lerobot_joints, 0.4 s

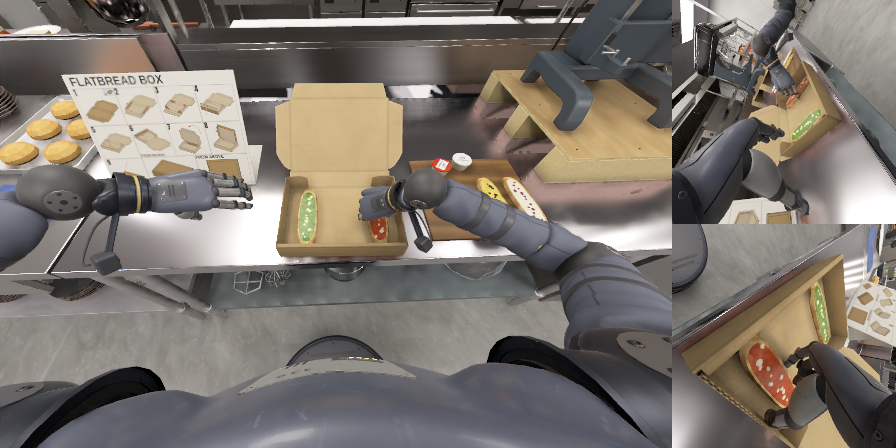R joints 41 46 -56 124 44 -74 -38, 479 -148 31, 52 -31 -79, 6 94 -33, 47, tips 15 5 124, 15 90 125, 6 44 74, -10 40 66, -21 39 59. L joints 21 79 -23 132 95 -45 -49, 428 216 146, 44 -11 -89, -12 98 -17, 96, tips 15 12 123, 21 -101 126, 4 -106 126, -13 -107 121, -28 -104 102. Torso joints 730. Base. Head -4 57. Camera 119 -5 538, 54 -4 -84, -7 -100 0
{"right_j1.pos": 41.4, "right_j2.pos": 46.0, "right_j3.pos": -55.9, "right_j4.pos": 123.9, "right_j5.pos": 44.4, "right_j6.pos": -73.8, "right_j7.pos": -37.7, "right_grip.pos": 49, "right_thumb_x.pos": 15.1, "right_thumb_y.pos": 4.7, "right_thumb_z.pos": 124.1, "right_index_x.pos": 14.8, "right_index_y.pos": 90.1, "right_index_z.pos": 125.5, "right_middle_x.pos": 6.1, "right_middle_y.pos": 44.1, "right_middle_z.pos": 73.6, "right_ring_x.pos": -9.8, "right_ring_y.pos": 40.2, "right_ring_z.pos": 66.0, "right_little_x.pos": -21.4, "right_little_y.pos": 38.8, "right_little_z.pos": 59.4, "left_j1.pos": 20.8, "left_j2.pos": 78.6, "left_j3.pos": -22.6, "left_j4.pos": 131.7, "left_j5.pos": 95.0, "left_j6.pos": -44.9, "left_j7.pos": -49.3, "left_grip.pos": 100, "left_thumb_x.pos": 15.5, "left_thumb_y.pos": 11.8, "left_thumb_z.pos": 123.2, "left_index_x.pos": 20.9, "left_index_y.pos": -101.5, "left_index_z.pos": 125.6, "left_middle_x.pos": 3.7, "left_middle_y.pos": -105.8, "left_middle_z.pos": 125.5, "left_ring_x.pos": -12.7, "left_ring_y.pos": -107.0, "left_ring_z.pos": 121.1, "left_little_x.pos": -28.1, "left_little_y.pos": -104.3, "left_little_z.pos": 102.3, "t1.pos": 730.0, "forward.pos": 0.0, "left.pos": 0.0, "turn_left.pos": 0.0, "pan.pos": -4.1, "tilt.pos": 57.0}

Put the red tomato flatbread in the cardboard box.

{"right_j1.pos": 44.5, "right_j2.pos": 45.7, "right_j3.pos": -54.6, "right_j4.pos": 125.4, "right_j5.pos": 47.5, "right_j6.pos": -78.1, "right_j7.pos": -37.1, "right_grip.pos": 47, "right_thumb_x.pos": 15.0, "right_thumb_y.pos": 4.7, "right_thumb_z.pos": 124.0, "right_index_x.pos": 15.1, "right_index_y.pos": 87.7, "right_index_z.pos": 125.1, "right_middle_x.pos": 6.1, "right_middle_y.pos": 44.1, "right_middle_z.pos": 73.7, "right_ring_x.pos": -9.9, "right_ring_y.pos": 40.2, "right_ring_z.pos": 66.1, "right_little_x.pos": -21.2, "right_little_y.pos": 38.8, "right_little_z.pos": 59.5, "left_j1.pos": 20.7, "left_j2.pos": 78.7, "left_j3.pos": -22.6, "left_j4.pos": 131.7, "left_j5.pos": 95.1, "left_j6.pos": -44.8, "left_j7.pos": -49.4, "left_grip.pos": 100, "left_thumb_x.pos": 15.4, "left_thumb_y.pos": 11.8, "left_thumb_z.pos": 123.3, "left_index_x.pos": 21.0, "left_index_y.pos": -105.1, "left_index_z.pos": 124.7, "left_middle_x.pos": 3.6, "left_middle_y.pos": -106.0, "left_middle_z.pos": 125.5, "left_ring_x.pos": -12.7, "left_ring_y.pos": -106.6, "left_ring_z.pos": 121.2, "left_little_x.pos": -28.6, "left_little_y.pos": -104.8, "left_little_z.pos": 102.5, "t1.pos": 730.0, "forward.pos": 0.0, "left.pos": 0.0, "turn_left.pos": 0.0, "pan.pos": -4.0, "tilt.pos": 57.0}
